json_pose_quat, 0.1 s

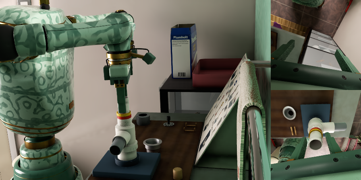R 446 -404 206, 0 0 -100, 8 -100 0, 50. L 364 191 154, 0 0 -100, 0 100 0, 110. Base. Camera 634 -1375 514, -15 95 -26, 99 14 -6
{"right": {"position": [0.446, -0.404, 0.206], "rotation": [0.000, -0.999, -0.042, -0.001], "gripper": 0.050}, "left": {"position": [0.364, 0.191, 0.154], "rotation": [0.001, 0.000, 1.000, 0.000], "gripper": 0.110}, "base": [0.000, 0.000, 0.000]}

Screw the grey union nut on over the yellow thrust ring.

{"right": {"position": [0.446, -0.400, 0.245], "rotation": [0.000, -0.999, -0.043, 0.000]}, "left": {"position": [0.364, 0.191, 0.153], "rotation": [0.000, 0.000, 1.000, 0.000]}}
